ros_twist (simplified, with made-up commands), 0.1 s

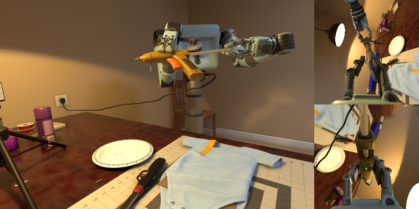R 648 -321 1098, 77 -32 -54, 57 -3 82, 34. L 641 -89 1113, 3 -100 -6, -27 5 -96, 9. Camera 1249 -423 1044, -98 11 -19, 12 99 -5

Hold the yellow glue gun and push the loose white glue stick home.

right_twist: {linear: {x: 0.000, y: 0.000, z: 0.000}, angular: {x: 0.00, y: 0.00, z: 0.00}}
right_gripper: {position: 0.000}
left_twist: {linear: {x: -0.001, y: -0.019, z: 0.001}, angular: {x: 0.00, y: 0.00, z: 0.00}}
left_gripper: {position: 0.000}
